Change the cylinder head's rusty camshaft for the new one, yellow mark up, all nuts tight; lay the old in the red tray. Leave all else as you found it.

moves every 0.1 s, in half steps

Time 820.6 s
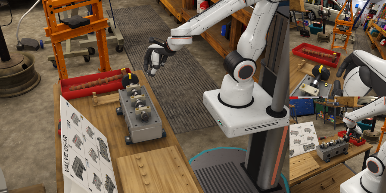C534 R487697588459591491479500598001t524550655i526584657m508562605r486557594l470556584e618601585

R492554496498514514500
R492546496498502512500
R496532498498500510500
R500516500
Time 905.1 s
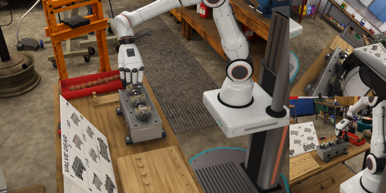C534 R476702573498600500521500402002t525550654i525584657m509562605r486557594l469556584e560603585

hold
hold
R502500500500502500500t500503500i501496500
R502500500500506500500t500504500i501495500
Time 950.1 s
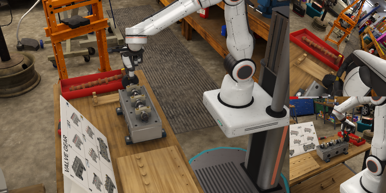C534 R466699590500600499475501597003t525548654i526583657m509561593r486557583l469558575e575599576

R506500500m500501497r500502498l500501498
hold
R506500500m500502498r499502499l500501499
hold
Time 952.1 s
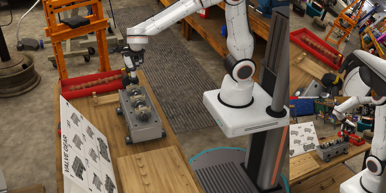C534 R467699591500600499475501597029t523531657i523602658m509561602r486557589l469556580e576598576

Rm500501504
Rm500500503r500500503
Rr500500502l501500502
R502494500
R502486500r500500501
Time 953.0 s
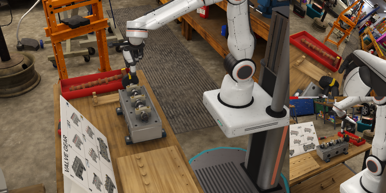C534 R468691590500600500473500596030t523531657i523602659m509562605r486557594l470556585e579598577

R520418472500452500500
R528428456498426500500
R532444448498412500500
R532450450500414500500
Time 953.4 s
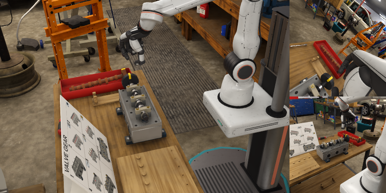C534 R473676582501600500429500571030t523531657i523602659m509562605r486557594l470556585e600597580

R526458460498428502500
R514476478498460502500
hold
hold
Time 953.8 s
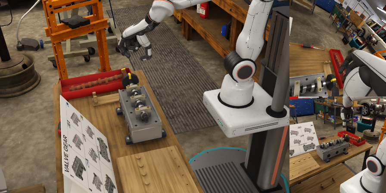C534 R476670576500600501410499543030t523531657i523602659m509562605r486557594l470556585e610598581

hold
R500500500498500500500
hold
hold
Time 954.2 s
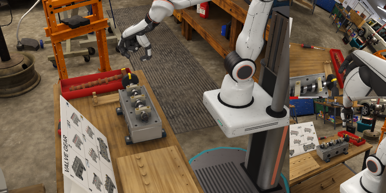C534 R476670576500600500410500544030t523531657i523602659m509562605r486557594l470556585e610598581

hold
hold
hold
hold
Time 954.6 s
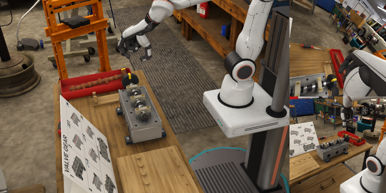C534 R476670576500600500410500544030t523531657i523602659m509562605r486557594l470556585e610598581

hold
hold
hold
hold
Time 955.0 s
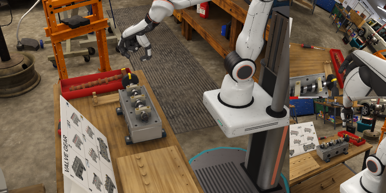C534 R476670576500600500410500544030t523531657i523602659m509562605r486557594l470556585e610598581

done
